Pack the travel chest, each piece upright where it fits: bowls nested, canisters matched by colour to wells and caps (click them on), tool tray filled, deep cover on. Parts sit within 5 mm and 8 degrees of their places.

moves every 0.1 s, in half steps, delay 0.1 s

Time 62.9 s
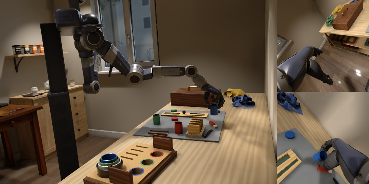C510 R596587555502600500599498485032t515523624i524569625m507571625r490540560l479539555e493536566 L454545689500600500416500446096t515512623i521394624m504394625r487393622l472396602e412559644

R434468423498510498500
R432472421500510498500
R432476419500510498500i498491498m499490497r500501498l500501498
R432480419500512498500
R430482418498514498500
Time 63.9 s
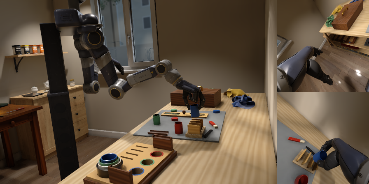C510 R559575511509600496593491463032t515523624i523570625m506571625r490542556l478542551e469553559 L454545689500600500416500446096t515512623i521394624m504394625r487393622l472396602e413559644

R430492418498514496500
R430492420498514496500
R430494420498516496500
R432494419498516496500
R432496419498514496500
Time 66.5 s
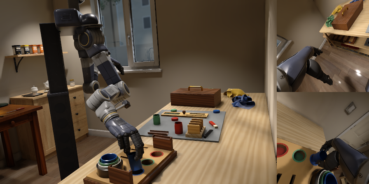C510 R489589429516597482565476428032t515523624i523570625m506571625r490542556l478542551e472553530 L454545689500600500416500446096t515512623i521394624m504394625r487393622l472396602e413559644

R496500506496500498500
R498506504
R498510502
R498508502
R496506502
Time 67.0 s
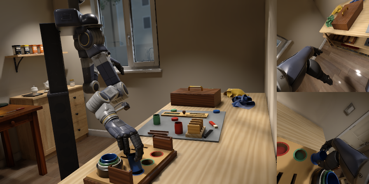C510 R489591429517596480565474428032t515523624i523570625m506571625r490542556l478542551e470554532 L454545689500600500416500446096t515512623i521394624m504394625r487393622l472396602e413559644

R496506502
R498506502504500504500t501520495r500501500
R502504498510500508500
R504504492515500513500
R506504490517500515500
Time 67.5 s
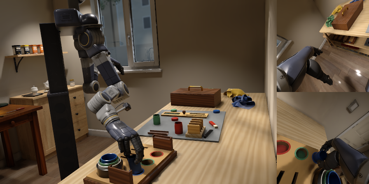C510 R489593429513598485566480427032t515523624i523570625m506571625r490543556l478542551e471553530 L454545689500600500416500446096t515512623i521394624m504394625r487393622l472396602e413559644

R506504490515500515500
R504506494511500511500
R502506496508500508500
R500506498506500506500
R498508500
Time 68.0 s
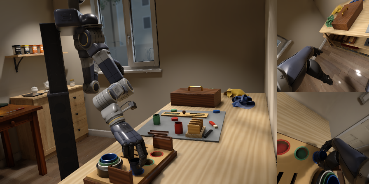C510 R491595428502600497567497426032t515523624i523570625m506571625r490543556l478542551e477549523 L454545689500600500416500446096t515512623i521394624m504394625r487393622l472396602e413559644

R498510500
R498510500
hold
R498500502
hold
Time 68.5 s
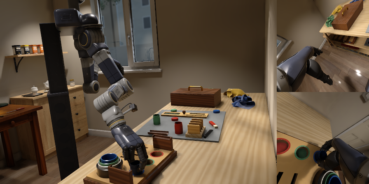C510 R491598428501600498567498426032t515523624i523570625m506571625r490543556l478542551e477549522 L454545689500600500416500446096t515512623i521394624m504394625r487393622l472396602e413559644

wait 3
Rt500512497i499494499m500493498
Rt500502500i500499500m500499500
Rt500499500i500501500m500501500
Rt500498500i500503500m500503500
R498500500t500497500i500504500m500504500
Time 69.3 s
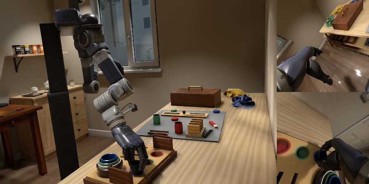C510 R491598428501600497567497426034t515522624i524571625m505572626r490543556l478542551e477549522 L454545689500600500416500446096t515512623i521394624m504394625r487393622l472396602e413559644

Rt500494500i500506500m500506500r500499501l500499501
Rt500493500i500506500m500506500r500499502
Rr500498506l500499504
Rm501501500r500499504l501498506
Ri500501500
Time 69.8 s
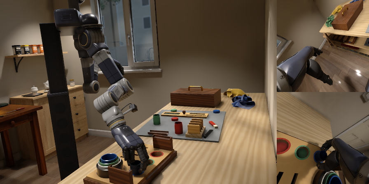C510 R491598428501600497567498426049t515515624i524578625m506579626r490542558l478541552e477549522 L454545689500600500416500446096t515512623i521394624m504394625r487393622l472396602e413559644

R498492500r500498503l501500503
R498476500r500498503l500500502
R498458502r500499503
R500444508r500500502
R501442522t500499500i500502500m500502500l501500501e511498511
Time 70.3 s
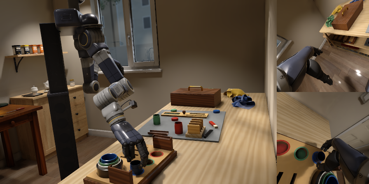C510 R491593428501600497567497426050t515514624i524579625m506579626r490539564l478540558e477548522 L454545689500600500416500446096t515512623i521394624m504394625r487393622l472396602e413559644

R508450550r500501502e504508536
R512460577502498500500i500502500
R515470595502496500500l500499501
R517476603502496500500
R517482605502496500500
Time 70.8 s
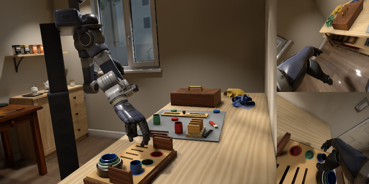C510 R494580444501600497568497427053t515513624i524581625m507581626r490540566l479539559e474552535 L454545689500600500416500446096t515512623i521394624m504394625r487393622l472396602e413559644

R519486605502494500500
R517490601
R517490597502496500500
R519492599502494498500e337492468
R519496605502494498500e370480464
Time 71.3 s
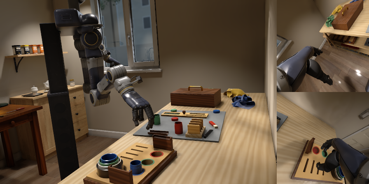C510 R500576472500600497571498430053t515513624i524581625m507581626r490540566l478539560e439559546 L454545689500600500416500446096t515512623i521394624m504394625r487393622l472396602e413559644

R517500609504494500500e407476469
R521500609504494500500e439478471
R521502607502494500500
R519502607502494500500
R519502605502494500500
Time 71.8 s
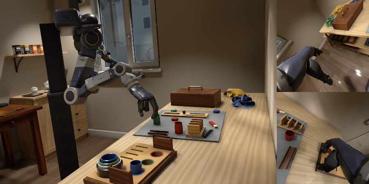C510 R506576501501600498575498434053t515513624i524581625m507581626r490540566l478539560e415554537 L454545689500600500416500446096t515512623i521394624m504394625r487393622l472396602e413559644

R521504605502494500500
R521508605
R519510605502496502500
R521510605502494500500
R521514603502494500500
